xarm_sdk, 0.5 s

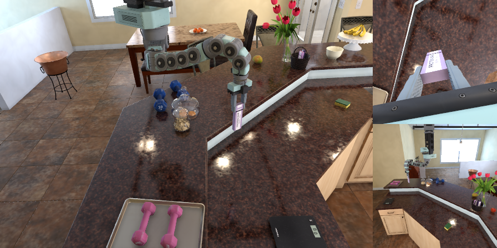R 721 -22 324, 0 0 -100, 31 95 0, 45. Base. Camera 1305 -955 1008, -59 57 -58, 72 69 -6
arm.set_servo_cartesian([720.8, -21.7, 324.3, -179.9, -0.3, 162.2])
arm.set_gripper_position(351)
base.move(0.0, 0.0, 0.0)

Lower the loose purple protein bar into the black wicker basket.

arm.set_servo_cartesian([720.9, -21.4, 324.7, -179.9, -0.2, 162.2])
arm.set_gripper_position(277)
base.move(145.3, 41.9, 13.8)
